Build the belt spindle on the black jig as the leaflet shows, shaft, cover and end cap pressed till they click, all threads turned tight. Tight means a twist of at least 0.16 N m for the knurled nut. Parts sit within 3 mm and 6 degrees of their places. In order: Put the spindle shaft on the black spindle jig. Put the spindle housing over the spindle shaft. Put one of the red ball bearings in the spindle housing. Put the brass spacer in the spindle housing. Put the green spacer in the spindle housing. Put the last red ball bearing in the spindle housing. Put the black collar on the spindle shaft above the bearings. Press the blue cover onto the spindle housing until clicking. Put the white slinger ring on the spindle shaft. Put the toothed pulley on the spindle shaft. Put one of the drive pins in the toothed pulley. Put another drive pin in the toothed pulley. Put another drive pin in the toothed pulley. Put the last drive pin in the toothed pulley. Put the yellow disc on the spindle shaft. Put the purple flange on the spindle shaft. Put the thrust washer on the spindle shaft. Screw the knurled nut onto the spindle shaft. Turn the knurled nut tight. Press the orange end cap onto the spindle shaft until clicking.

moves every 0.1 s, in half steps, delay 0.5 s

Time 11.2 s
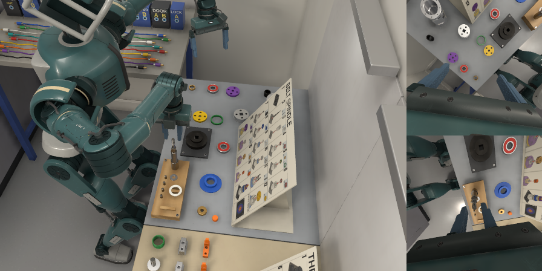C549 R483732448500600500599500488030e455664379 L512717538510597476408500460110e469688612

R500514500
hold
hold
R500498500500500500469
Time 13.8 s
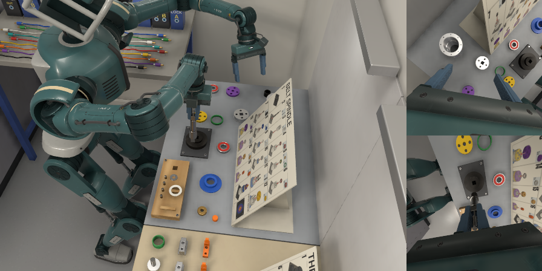C549 R499733474500600500599500488013e474663403 L552737524516591462408500461095e486697595

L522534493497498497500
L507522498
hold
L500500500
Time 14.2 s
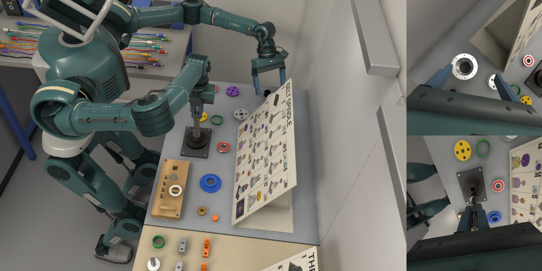C549 R501737477500600500599500488013e477665408 L571746517518588456408500461095e495702580

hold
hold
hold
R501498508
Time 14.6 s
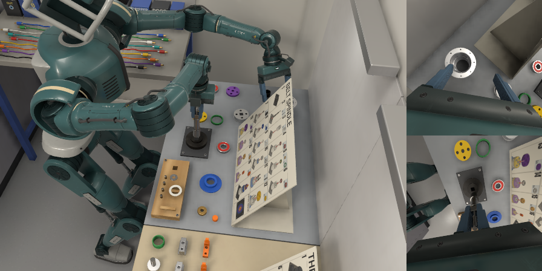C549 R501736477500600500599500488013e477665408 L576752515520586454408500461092e497705573

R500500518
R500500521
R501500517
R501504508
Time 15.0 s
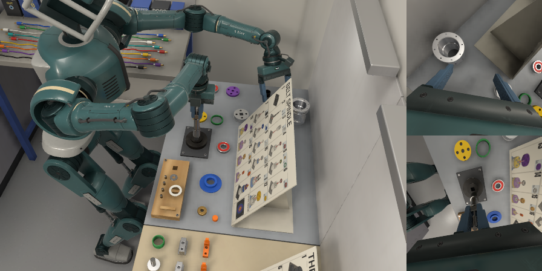C549 R501736477500600500599500488013e476665408 L576752515520586454408500460092e497705573

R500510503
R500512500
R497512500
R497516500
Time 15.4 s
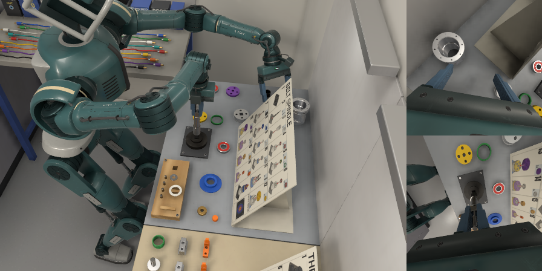C549 R501737481500600500599500488013e478665410 L576752515520586454408500460092e497705573

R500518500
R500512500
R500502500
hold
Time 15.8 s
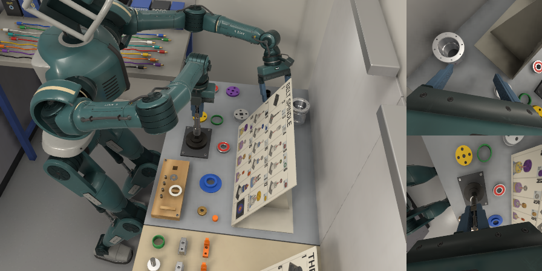C549 R501739481500600500599500488013e478666412 L576752515520586454408500460092e497705573

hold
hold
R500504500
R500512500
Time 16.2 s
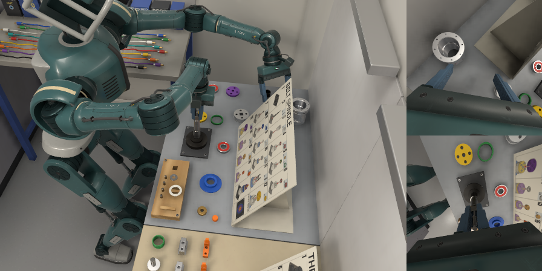C549 R501743481500600500599500488013e479668412 L576752515520586454408500460092e497705573

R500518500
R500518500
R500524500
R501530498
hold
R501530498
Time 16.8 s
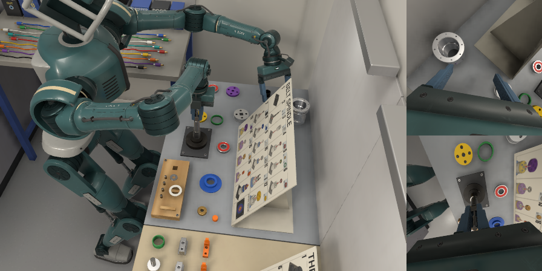C549 R501744481500600500599500488013e480669412 L576752515520586454408500460092e497705573

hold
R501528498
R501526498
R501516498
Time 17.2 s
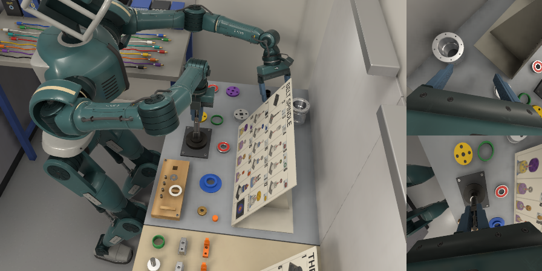C549 R501744482500600500599500488013e480669412 L575751515520586454408500461092e497705573

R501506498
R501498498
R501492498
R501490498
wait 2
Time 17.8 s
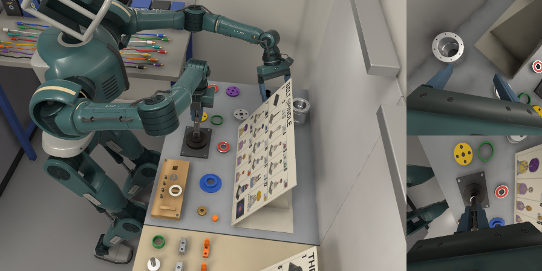C549 R501745482500600500599500488013e480669412 L576752515520586454408500460092e497705573

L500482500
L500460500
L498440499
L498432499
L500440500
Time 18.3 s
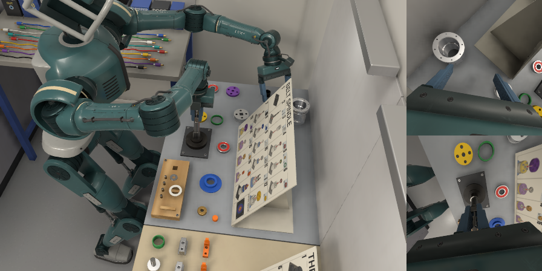C549 R501745482500600500599500488013e480669412 L576752515520586454408500460092e497705573

L500454500
L500476500
L498492499
hold
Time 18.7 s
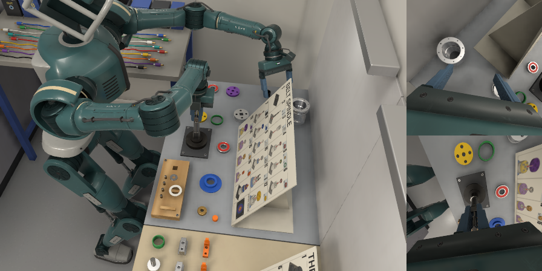C549 R501745481500600500599500488013e480669412 L576744515520586454408500461092e497702573

hold
hold
R503492500500500500510
hold
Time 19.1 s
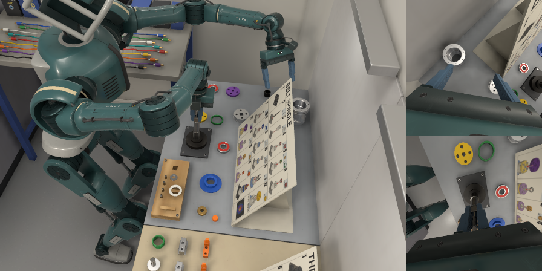C549 R501745481500600500599500488013e480669412 L576734515520587454408500461092e498697573

hold
hold
R498494496 L506504500498496499500
R496478489500502500500e489482488 L515508498496490499500
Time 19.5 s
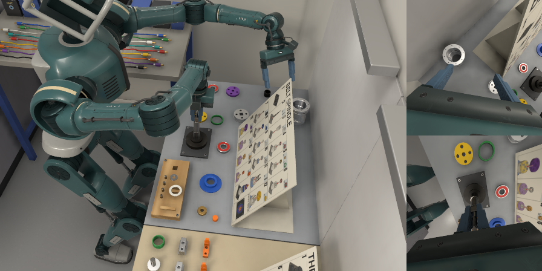C549 R501744481500600500599500488014e480669412 L576734515520586454408500461092e498697573

R494472468503508500500 L527512494493484496500
R487482441507514498500 L536518489490476494500
R482492418510520498500 L542524489488470492500
R481494409510522498500 L546526487487468491500
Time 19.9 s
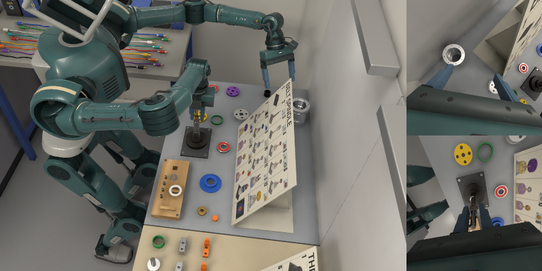C549 R501743481500600500599500488023e479669412 L576734515520586454408500460092e498697573

R481492406510522498500 L547526488486468488500
R483490403510522498500e421510405 L547526488488468487500
R488488402511524496500e413514411 L547522488489468488500
R492486403511524496500e409524418 L546518490491470489500
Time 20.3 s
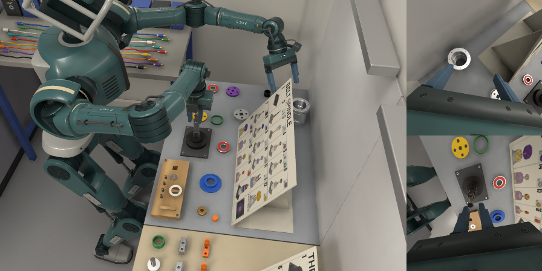C549 R500739472501600504598500481023e475666404 L582738514529583452415500447092e498699572

R492488403508522497500e409532428 L533520492492478491500
R492488403508522497500e405532438 L518528497497488495500
R491490410510522495500 L506526500
R492492421507518495500 L500514500
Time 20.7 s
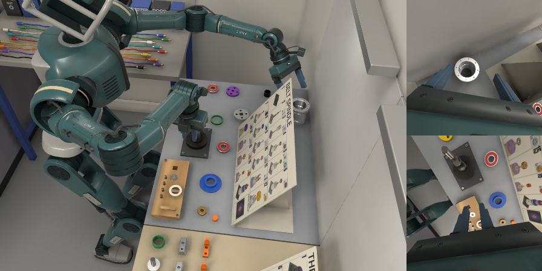C549 R496737452505599511593500464023e461668382 L592743511547575454430500429092e498704569

R491494437504514495500
R494494452503512497500
R496496468501508498500
hold
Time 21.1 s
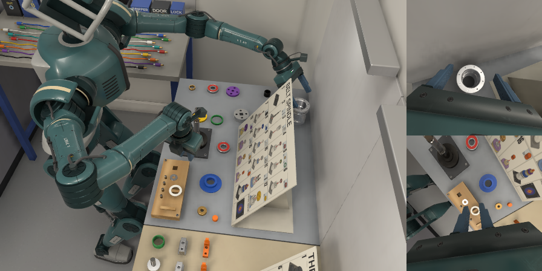C549 R494734430511598518586500449023e440674366 L598748510557571458440500420092e499706565

hold
R502500501500500500500
hold
L500510500
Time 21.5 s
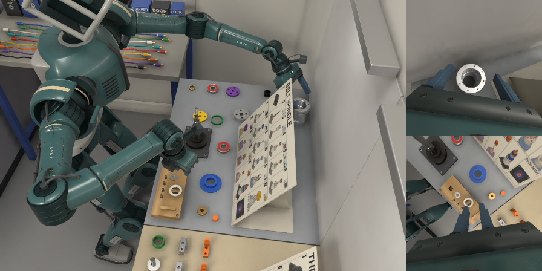C549 R493733418516597520580500440023e426681360 L598749510557571458440500420092e499707565

L502528501
R500500500 L502540501
L500538503
L500524500
L500510500
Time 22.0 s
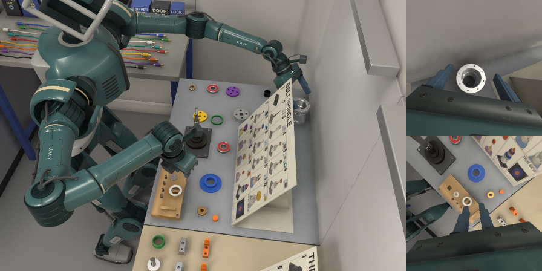C549 R493733417516597520580500439023e424682359 L598749510557571458440500420092e499707565

hold
hold
L500500500500500500473
hold
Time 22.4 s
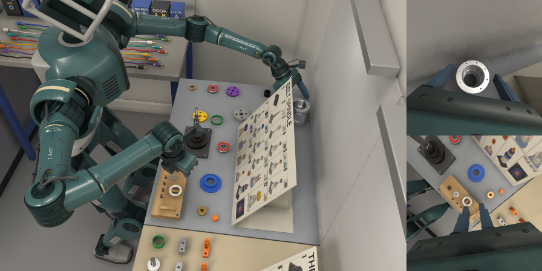C549 R493733417516597520580500439023e424682359 L599756510557571458440500420092e499710563

L500500500
hold
hold
hold
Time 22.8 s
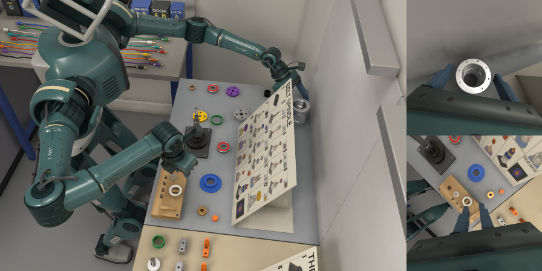C549 R493733417516597520580500439023e424682359 L599757510557571458440500420092e498711563

hold
hold
L493482502
L483466507500504500500
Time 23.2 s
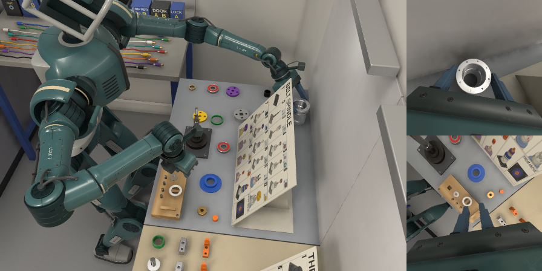C549 R493733417516597520580500439023e424682359 L599757510557571458440500420075e498711563

L460450513498508499500
L432448520498514499500
L413442520498518499500e464474602
L410436512498518499500e463472588
L409434501500518500500e465472570
L409430492500520500500e470470556
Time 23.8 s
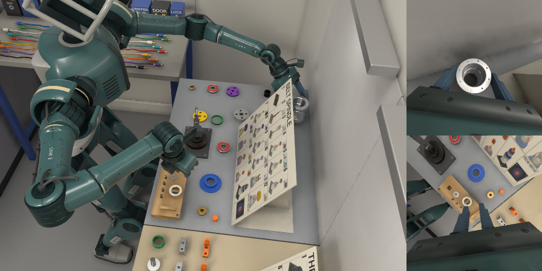C549 R493733417516597520580500439023e424682359 L596753511556571457439500421074e498710566

L412426485500520500500
L415426476498520499500
L414432468497520500500
L411438462499520502500
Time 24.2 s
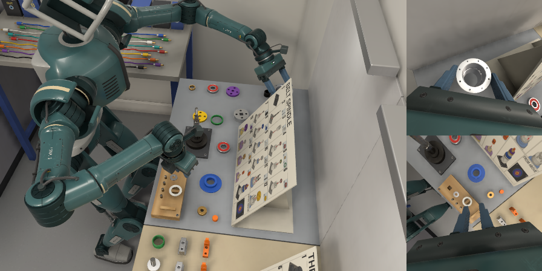C549 R493733417516597520580500440023e424682359 L578742514550571450430500429074e491705586

L411444457500520500500
L412450452498518499500
L410456448498518499500
L407462445498520499500
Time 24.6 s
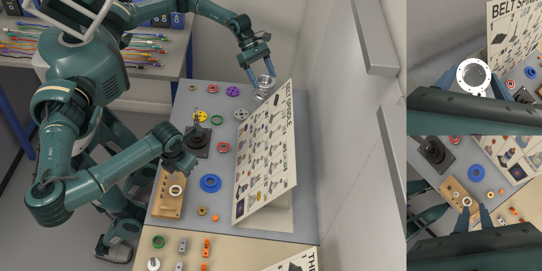C549 R493733417516597520580500439023e424682359 L559727511543571444420501440074e485699596

L407464443497520500500e507482492
L408468444499520502500e513478482
L407472443500520500500e517480478
L410474442498518499500e519482472
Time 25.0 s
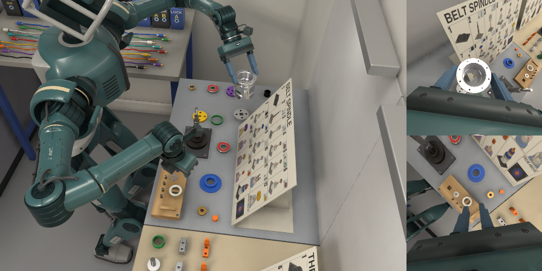C549 R493733417516597520580500439023e424682359 L540717502535571439413500451074e483695599

L417478446498516499500e519480472
L427484453500514500500
L446502464499512502500
L467520480
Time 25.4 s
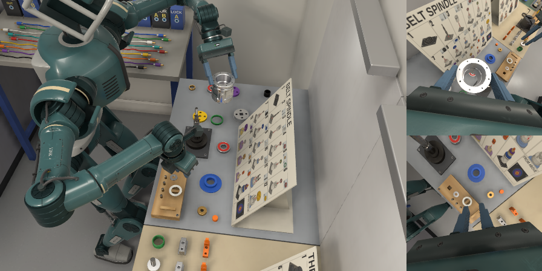C549 R493733417516597520580500440023e424682360 L520711490525571434407500464074e485692597

L485530493500504500500
L496530499
L500540500
L500552500
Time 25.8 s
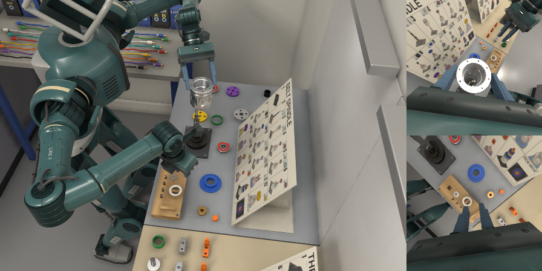C549 R493733417516597520580500439023e424682360 L503707479518571432403500475074e489687590

L499562502
L499568502
L499572502
L499572502
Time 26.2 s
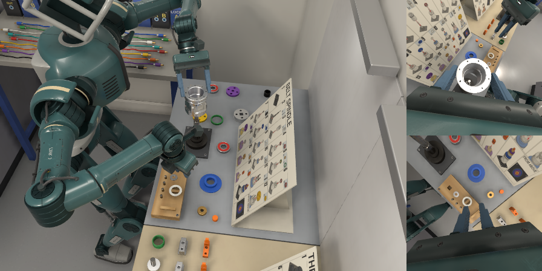C549 R493733417516597520580500440023e424682360 L500714477516571431403500478074e491690588

L499570502e493534505
L499566502e493530505
L499554502e494526500
L499540502e495522503
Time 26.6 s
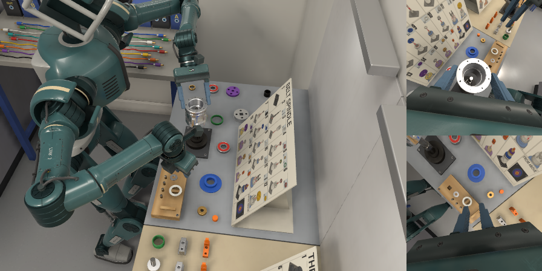C549 R493733417516597520580500439023e424682359 L500728477516571431403500477074e490697589

L500520500e497510500
Le499504502
hold
hold
